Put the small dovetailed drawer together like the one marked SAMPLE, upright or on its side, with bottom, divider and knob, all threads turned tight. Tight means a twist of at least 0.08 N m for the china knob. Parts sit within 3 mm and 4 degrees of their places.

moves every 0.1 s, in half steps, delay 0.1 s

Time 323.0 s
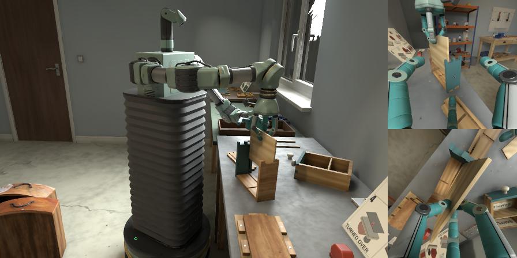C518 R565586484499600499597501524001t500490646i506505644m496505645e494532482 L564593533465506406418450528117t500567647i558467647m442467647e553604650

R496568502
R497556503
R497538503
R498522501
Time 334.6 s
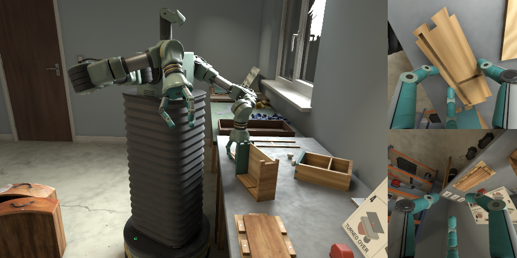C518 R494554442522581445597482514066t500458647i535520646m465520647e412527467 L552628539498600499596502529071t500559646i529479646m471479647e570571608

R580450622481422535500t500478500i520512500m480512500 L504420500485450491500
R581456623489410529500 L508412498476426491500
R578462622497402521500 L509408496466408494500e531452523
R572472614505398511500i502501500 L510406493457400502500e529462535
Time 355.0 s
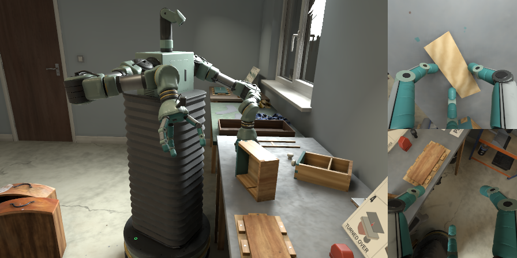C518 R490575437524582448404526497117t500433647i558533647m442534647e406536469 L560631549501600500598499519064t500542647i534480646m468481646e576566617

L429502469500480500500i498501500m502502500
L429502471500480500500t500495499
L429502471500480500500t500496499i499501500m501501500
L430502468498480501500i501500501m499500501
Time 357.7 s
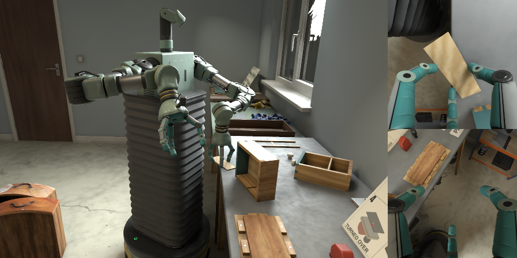C518 R490575437524582448404526497118t500433647i558533647m442534647e406537469 L531631534501600500588499547063t500542646i534479646m468481646e564566596

R500432504t500511500i491494500m509494500 Lt500507500i508496500m490495501
R502410504t500507500i491495500m509494500 Lt500508500i509496500m489494501
R502410504t500504500i490495500m510495500 L502496504t500507500i507496500m489494500
R501428502t500504500i490495500m510495500 L502490504i504498500m490495500
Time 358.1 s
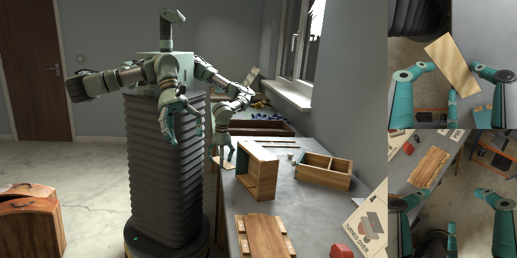C518 R490564437524582448404526497093t500445647i547527647m453527647e408535469 L531631534501600500588499547078t500549647i541476647m461477646e565566596

R499456503t500506500i490494500m510495500 L502470504t500501500m492496500
Rt500507500i490494500m510494500 L505444506497500499500m498499500
Rt500509500i489494500m511494500 L523418516493498494500m502501500
Rt500511500i489494500m511494500 L544402528489494490500
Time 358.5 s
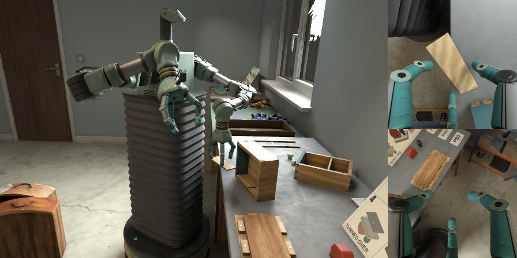C518 R490558437524582448404526497071t500452647i535520647m465521647e410534468 L532626534501600499588499547087t500551647i543475647m453473646e566564596

Rt500512500i489494500m511493500 L572400546484490485500
Rt500512500i490494500m510494500 L593404558480486481500e565432580
Rt500512500i495497500m505497500 L607410570477484480500e567440601
R500496504t500512500i496498500m504498500 L612414576477482478500m501500500e560446611
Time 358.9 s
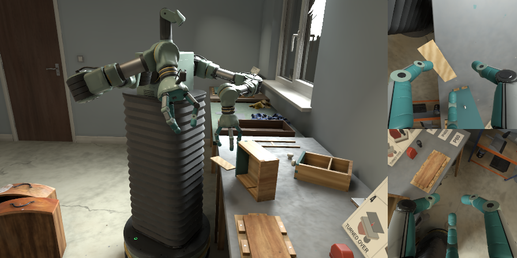C518 R490557437524582448404526497043t500466647i523514647m477514647e410534468 L544610541510599490585496553085t500551647i543475647m455474646e575551604

Rt500507498i490494496m510494496 L612416581477480480500e553450619
Rt500503500i499499500m501499500 L608418582477478480500e544456623
Rt500502500 L607420585476476482500
Ri504502501m496502501 L608420587476474482500
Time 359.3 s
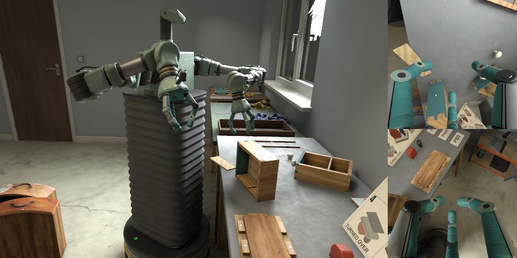C518 R490557437524582448404526497030t500474646i519511646m481511646e410534468 L565595555525594478577495564085t500551647i543475647m456474646e586541629

L608422591477474484500
L605422595476474487500
L602426598477472489500
L601428601477470489500
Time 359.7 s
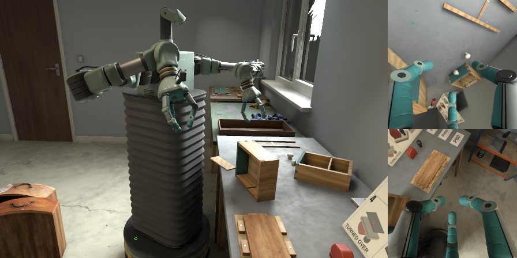C518 R490557437524582448404526497032t500476647i521512646m479512646e410533468 L583583570536588470566498575085t500551647i543475647m456474646e588536653

L599430604480468490500
L596432608481468491500e473490632
L594434613481466493500e466494626
L591438617482464495500
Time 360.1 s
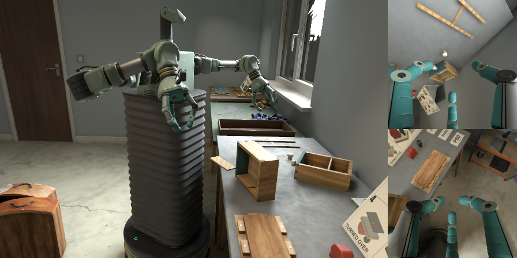C518 R490557437524582448404526497032t500476647i521512646m479512646e410534468 L599571587546582468551505586085t500551647i543475647m456474646e583533675

L587442623485462496500
L580446626486462498500
L574450631489460501500
L567456636492456502500
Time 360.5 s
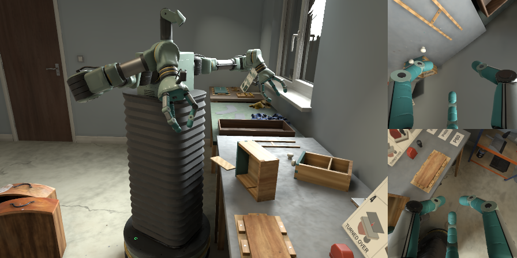C518 R490557437524582448404526497032t500476647i521512646m479512646e410534468 L613563608554579472532512594085t500551647i543475647m456474646e575531693

L559462642495454503500
L551470644499452503500
L539478643504452505500
L527486635509454505500
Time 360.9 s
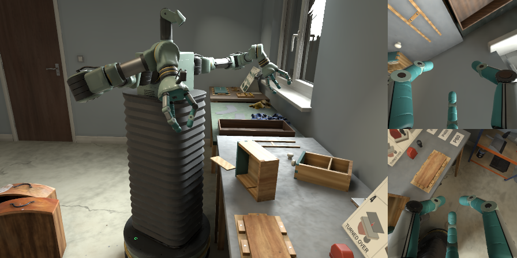C518 R490557437524582448404526497032t500476647i521512646m479512646e410534468 L622558629558580483509514599085t500551647i543475647m456474646e569530702

L515494610509464505500
L507498578509474505500
L502500543505484502500
hold
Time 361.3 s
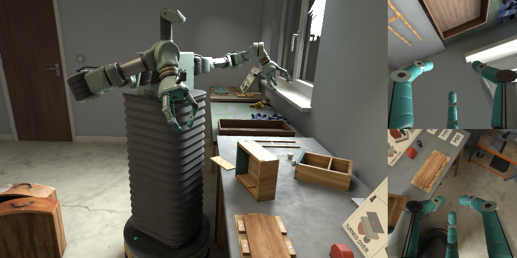C518 R490557437524582448403526497032t500476647i521512646m479512646e410534468 L624557646557582498489510599085t500551647i543475647m456474646e563529709

L499498507
hold
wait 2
B500499497
B500497486
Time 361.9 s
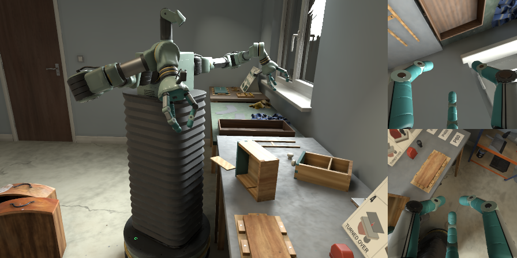C518 R490557437524582448403526497032t500476647i521512646m479512646e410534468 L625557648558582501487509599085t500551647i543475647m456474646e563529709

B501493472
B501489457
B501486445
B501484436
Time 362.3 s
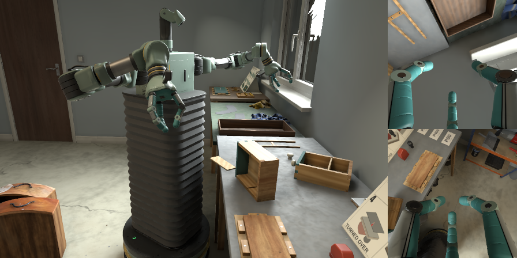C518 R477557434520582446403526504032t500476647i521512646m479512646e399534469 L627558634557582496494509599085t500551647i543475647m456474646e569529699

B501482430
B501482427
B501482427
B501483431
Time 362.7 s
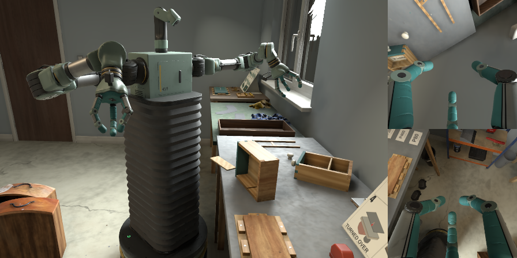C518 R437557426509582444406526523032t500476647i521512646m479512646e369534478 L624557592555582485514509599085t500551647i543475647m456474646e582529668

B501484438
L499498503 B501487448
B501490460
B500494475
